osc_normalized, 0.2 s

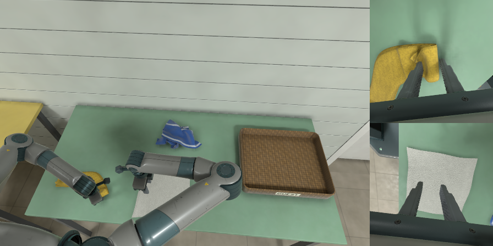R 411 -250 180, -1 0 -100, 100 -1 -1, 40. L 394 31 19, 16 13 -98, -74 -64 -20, 40. Base. Camera 44 -484 1228, 58 8 -81, 10 -99 -2

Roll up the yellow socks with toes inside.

[0.000, 0.000, 0.000, 0.000, 0.000, 0.000, 0.37, 0.014, 0.012, -0.001, 0.000, 0.000, 0.000, 1.00, 0.000, 0.000, 0.000]
